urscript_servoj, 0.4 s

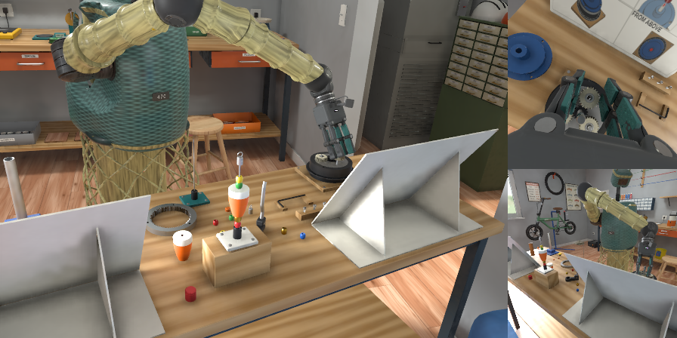R joints 117 -11 63 90 82 63 101, 705 349 108, 55 4 -84, 7 -100 0, 37. Torso joints 556. Camera 1502 -578 613, -72 54 -44, 58 81 5
servoj([2.0397, -0.1959, 1.1064, 1.5770, 1.4365, 1.0945, 1.7675])
rq_move(171)
set_torso([0.556])

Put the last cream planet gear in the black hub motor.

servoj([2.0267, -0.2031, 1.0953, 1.5738, 1.4241, 1.0894, 1.7818])
rq_move(192)
